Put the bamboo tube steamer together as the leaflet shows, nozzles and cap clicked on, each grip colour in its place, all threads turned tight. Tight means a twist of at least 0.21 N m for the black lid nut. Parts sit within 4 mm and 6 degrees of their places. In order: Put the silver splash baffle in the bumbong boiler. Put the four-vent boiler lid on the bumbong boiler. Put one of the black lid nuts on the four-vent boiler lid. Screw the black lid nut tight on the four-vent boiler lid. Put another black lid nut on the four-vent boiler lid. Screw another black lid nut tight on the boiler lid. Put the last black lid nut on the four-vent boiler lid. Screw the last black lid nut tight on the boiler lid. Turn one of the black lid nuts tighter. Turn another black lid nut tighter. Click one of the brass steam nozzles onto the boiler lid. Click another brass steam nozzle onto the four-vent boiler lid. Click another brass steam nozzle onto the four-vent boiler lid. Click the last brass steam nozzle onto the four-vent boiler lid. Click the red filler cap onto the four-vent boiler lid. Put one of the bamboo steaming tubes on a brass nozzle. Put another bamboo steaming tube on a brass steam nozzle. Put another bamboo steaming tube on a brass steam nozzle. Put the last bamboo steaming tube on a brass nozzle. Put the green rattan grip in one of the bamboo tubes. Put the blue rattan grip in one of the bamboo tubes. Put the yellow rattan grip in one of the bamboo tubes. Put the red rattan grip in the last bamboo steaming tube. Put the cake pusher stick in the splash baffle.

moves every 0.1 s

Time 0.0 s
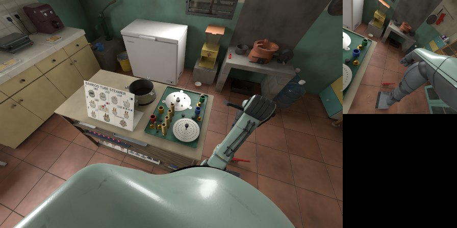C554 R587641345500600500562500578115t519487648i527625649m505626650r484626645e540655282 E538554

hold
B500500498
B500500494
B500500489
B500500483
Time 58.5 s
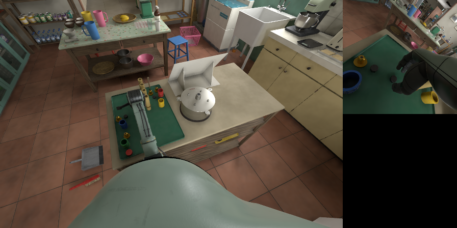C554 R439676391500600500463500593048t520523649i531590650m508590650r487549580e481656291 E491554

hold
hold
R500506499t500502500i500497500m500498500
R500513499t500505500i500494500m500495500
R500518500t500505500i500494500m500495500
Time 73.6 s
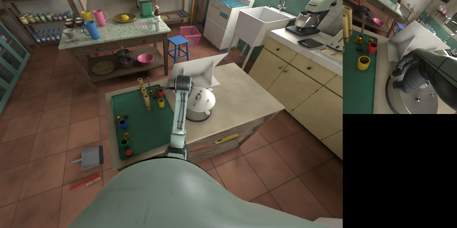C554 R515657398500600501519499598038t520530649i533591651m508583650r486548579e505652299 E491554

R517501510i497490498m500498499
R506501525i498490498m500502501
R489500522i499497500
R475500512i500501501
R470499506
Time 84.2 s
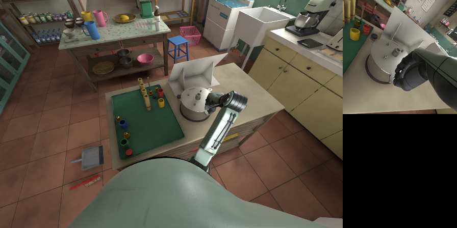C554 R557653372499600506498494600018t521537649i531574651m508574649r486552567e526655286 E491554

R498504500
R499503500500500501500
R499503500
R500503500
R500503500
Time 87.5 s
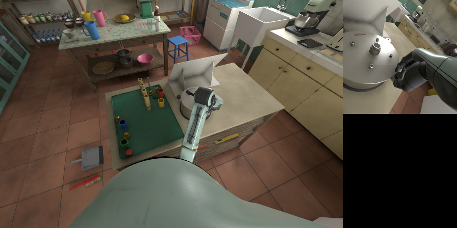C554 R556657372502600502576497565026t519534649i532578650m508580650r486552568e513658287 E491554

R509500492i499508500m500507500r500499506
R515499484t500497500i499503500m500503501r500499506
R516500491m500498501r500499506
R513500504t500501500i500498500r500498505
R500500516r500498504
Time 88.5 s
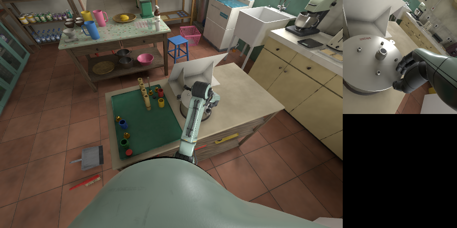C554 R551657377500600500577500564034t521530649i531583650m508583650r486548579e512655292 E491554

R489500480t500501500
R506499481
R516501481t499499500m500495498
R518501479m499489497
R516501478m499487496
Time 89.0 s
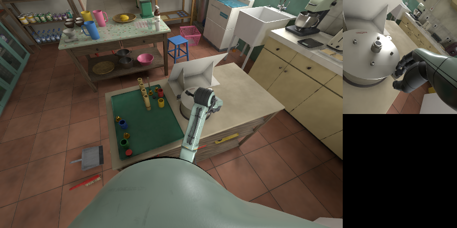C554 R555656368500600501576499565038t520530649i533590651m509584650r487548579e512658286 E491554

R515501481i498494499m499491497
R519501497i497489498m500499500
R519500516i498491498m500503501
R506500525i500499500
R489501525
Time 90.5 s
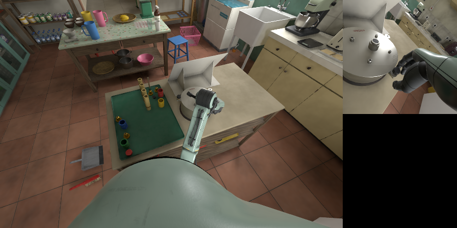C554 R557657366500600501577499564037t520530649i532590651m508581650r486548579e513659285 E491554

R519501498i498489498m500499500
R519501517i499491499m500503501
R505501525i500499500
R489500524m500502500
R481499523i500502500
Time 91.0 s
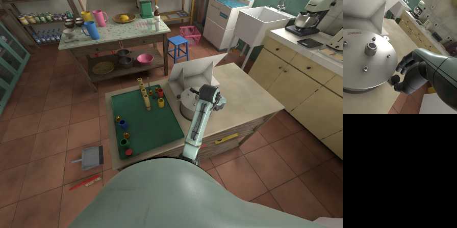C554 R559657374500600499577501564039t513524649i531581650m508582650r486548579e515656291 E491554

R478499522
R475500508t507508499i500501500
R476501490t502504499
R490500480t500501500
R506499480
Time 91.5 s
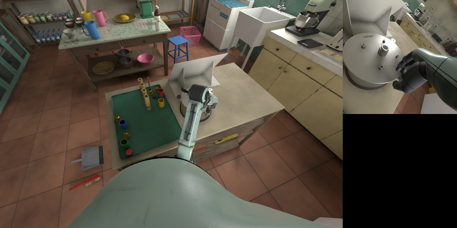C554 R550657374500600501576499565037t520530649i531582650m509590651r487548579e511657290 E491554

R515501481
R518502479m498489498
R516501478m499487497
R515501481i498494499
R518501498i498489499m501500500
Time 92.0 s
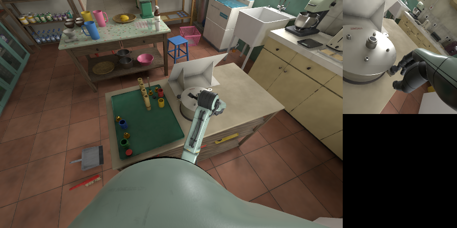C554 R558657365500600501577500564033t520530649i531585650m508579649r487548579e513659284 E491554

R519500516i499492499m500503501
R506500525i500499500
R489501525
R480500523
R480499523i500501500
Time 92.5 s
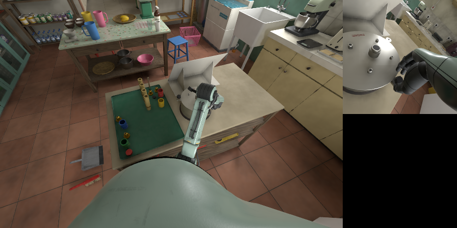C554 R557657377500600500577500564038t517525649i530582650m508582650r486548579e515655292 E491554

R488500517t508508499
Rt503504499
Rt500501500
Rt499499500
hold
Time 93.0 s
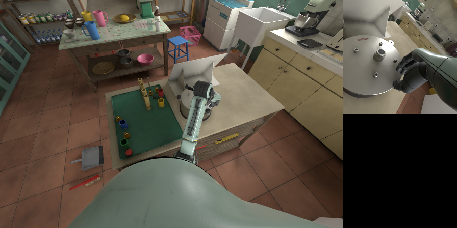C554 R555657380500600500577500564033t520530649i530582650m508582650r486548579e514655294 E491554

Rt499499500
R501501501
hold
R500500500
hold
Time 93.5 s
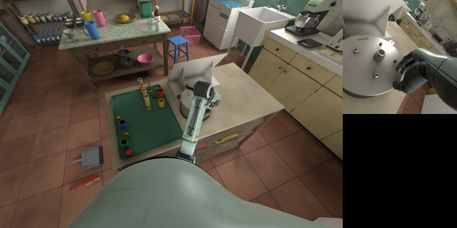C554 R555657380500600500577500564034t520530649i530582650m508582650r486548579e514655294 E491554

hold
R487500491
R477500482
R488500480
R506500482
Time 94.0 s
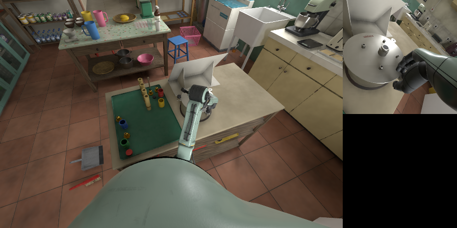C554 R550657374501600501576499565037t519530649i530582650m509589651r486548579e511657289 E491554

R515501481
R518502478m498490498
R516501478m499488497
R515501482m500492498
R518501499i498489499m500499500
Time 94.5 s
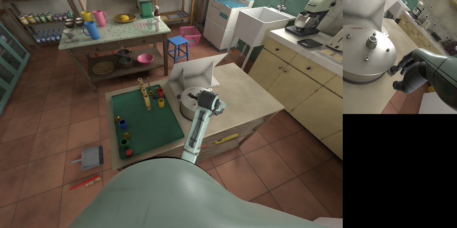C554 R559657365500600501577500564034t519529649i531584650m508579649r486548579e514659284 E491554

R519501516i499492499m500502501
R506500524i500499500m500503501
R489500524
R480499523i501502500
R477499522t507504500
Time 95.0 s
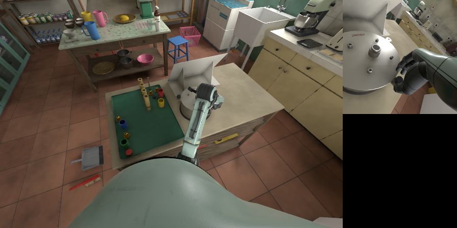C554 R557657377500600500577500564039t516524649i531582650m508582650r486548579e515656292 E491554

R475500508t508508500
R476501490t503504500
R490500481t500501500
R506499480
R515501480t499499500
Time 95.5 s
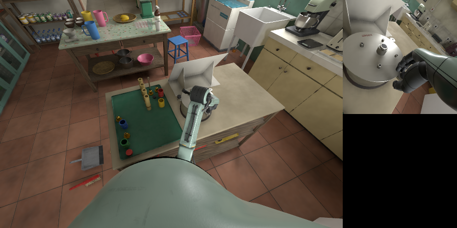C554 R552657372501600501576499565038t520530649i531582650m510592652r486548579e511658288 E491554

R518502479m498490497
R516501479m499487497
R515501481i498494499m499491497
R518501498i497490499m500499500
R519501516i498491499m500503501
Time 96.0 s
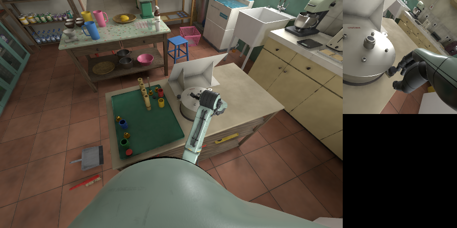C554 R561657367500600500577500564032t520530649i530582650m508580649r486548579e515659285 E491554

R506500525i500498500
R489500525i500501500
R480499523
R478499521t507505500i500502500
R476501508t508509499
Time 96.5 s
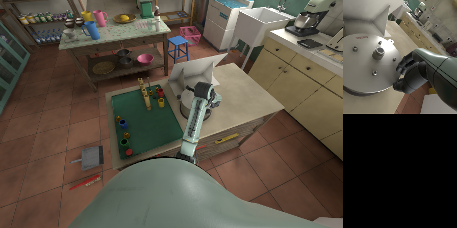C554 R554657379500600500577500564035t519529649i530582650m508582650r486548579e514655293 E491554

R476502490t502503500
R490500481
R506499480t499499500
R515500481
R518502479m498490498
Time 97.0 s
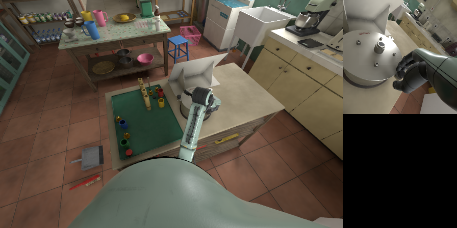C554 R553657370500600501576499565038t520530649i531585650m509590652r486548579e511658287 E491554

R516501478m499488497
R515501481i499494499m500491497
R518501498i498489499m500499500
R518501516i499491499m500502501
R505500524i500498500m500503501
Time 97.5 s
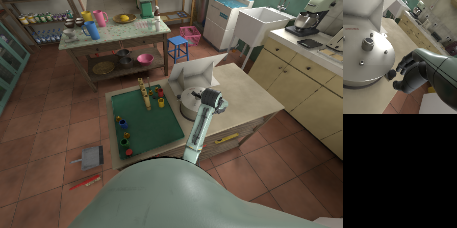C554 R562658370500600500577500564031t520530648i530580650m508581650r486548579e515658287 E491554

R489500524i500502500m500502500
R480499523m500501500
R478499522
R477500509t506507500
R477501491t502503500
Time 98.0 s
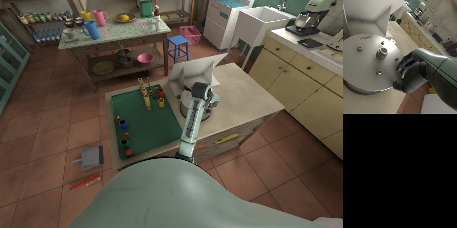C554 R551658377500600500577500564033t520531649i530582650m508582650r486548579e512655292 E491554

R491500481t500501500
R507500480t499499500
R515501481
R517502479m498491498
R516501479m499489497
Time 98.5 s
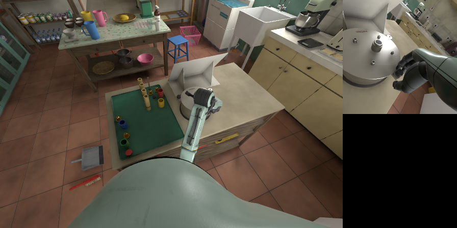C554 R555658368500600501576499565038t520530649i532590651m508584650r486548579e512659285 E491554

R515500480m500492498
R513500492i498490499m500499500
R511501505i499492499m500502501
R507501508i500498500
Ri500501500
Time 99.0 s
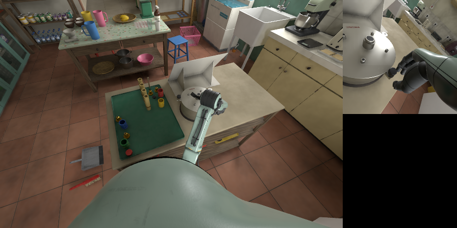C554 R560658367500600500577500564032t520530649i530581650m508582650r486548579e515658285 E491554

Rm500501500
hold
hold
hold
R498490501t500501500
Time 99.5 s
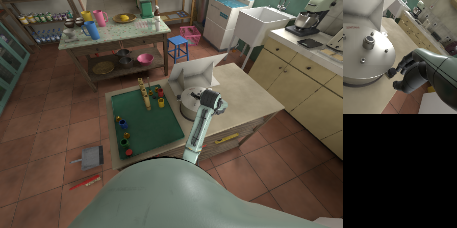C554 R560658367500600500577500564034t520530649i530582650m508583650r486548579e515658285 E491554

R495480503500498500500t500506499i500498499m500498499r500500499
R485474510500493499500t500501500i500499500m500499500r500500501
R474473517499488499500t500502500m500499500r500500501
R465480523499486499500t501507499i500497500m500497500r500500498
R459489527499484499500t500499500i501500500m500499500r500501500
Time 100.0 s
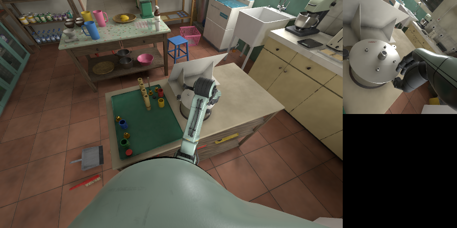C554 R548645375502600499563499577025t520536648i530579650m508580649r486548578e514654295 E491554

R457496528499484499500r500500501
R456501528500484499500
R456504528500484499500
R457505528500484499500
R457506528501484500500
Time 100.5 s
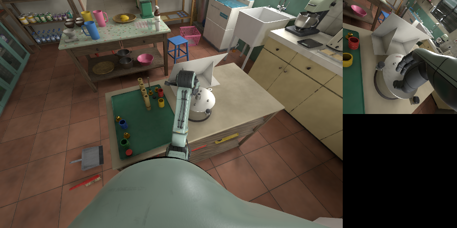C554 R524646391505600499537499593030t519532648i531581650m508580649r487548580e506651302 E491554

R457506528501484500500
R457506527501483499500
R457506527501484499500
R457506528501484499500
R457506528501484500500
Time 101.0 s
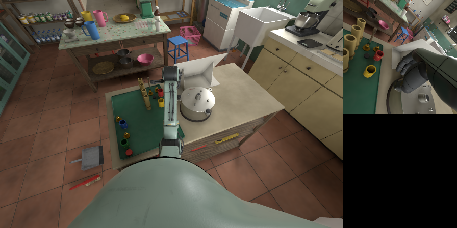C554 R500650407508600501506499600030t519532648i531581650m508580649r487548580e499647308 E491554

R457507528502484500500
R457509528502484499500
R458513527502484499500
R460517526502484500500
R462523525502484500500
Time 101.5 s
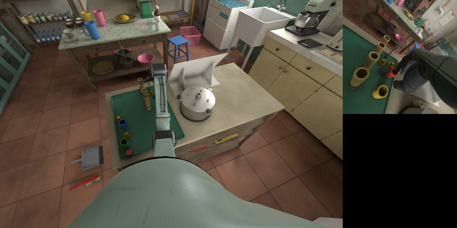C554 R476657422509600505475498597030t519532648i531581650m508580649r487548580e492641315 E491554

R466529523502485500500
R475535517502489500500
R484538511501495500500
R492532505501498501500
R498521502
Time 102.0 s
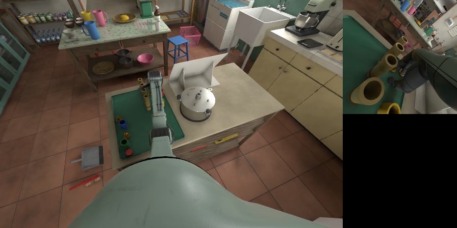C554 R466674429509599506462497592030t519532648i531581650m508580649r487548580e488639317 E491554

R502511500
hold
R501501500
R500501500
hold
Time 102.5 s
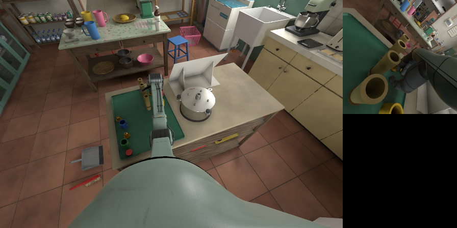C554 R466676429508599507462496593030t519532648i531581650m508580649r487548580e488640316 E491554

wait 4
R500499499
hold
hold
hold
R500503500
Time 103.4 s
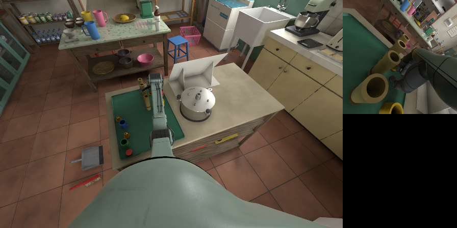C554 R466676428508599507462496593030t519532648i531581650m508580649r487548580e488640315 E491554

R501507500
R501511499
R500513500
R500514500
R500513500
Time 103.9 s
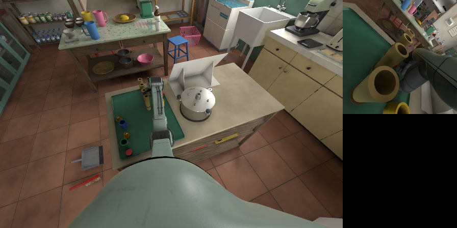C554 R466683428508599507462497593030t519532648i531581650m508580649r487548580e489641314 E491554

R500510500
R500508500
R500505500
R500502500
hold
hold
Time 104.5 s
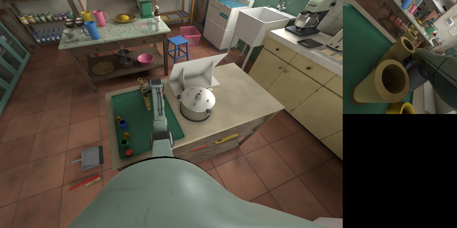C554 R466686428508599507462496593030t519532648i531581650m508580649r487548580e489642314 E491554

Rt500501500i500499500m500499500
Rt500504500i500496500m500496500
hold
Rt500504500i500495500m500496500
Rt500503500i500495500m500496500
Rt500498500m500496500
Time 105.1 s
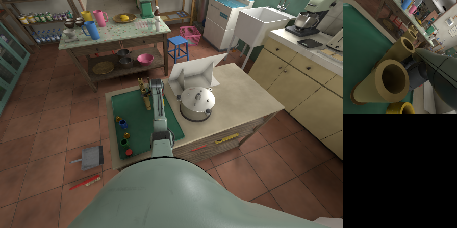C554 R466686428508599507462496593021t520535649i531575650m508575650r487548580e489642314 E491554

Rt500503499i499498499m500499499r500500499
Rt501516496i498494498m500495498r500500497
Rt503528491i498490496m500491495r500500496
Rt503529490i498487496m499488495r500500496
Rt503528490i498485495m499486494r500500496
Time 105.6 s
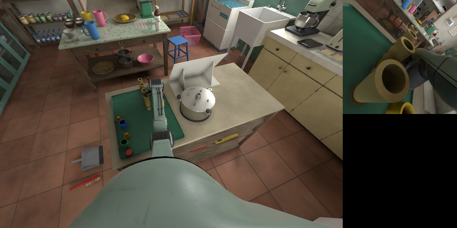C554 R466686428508599507462496593017t520538648i531575650m508575649r487548576e489642314 E491554

Rr500500497
Rr500500497
Rr500501497
hold
R500498500r500501497
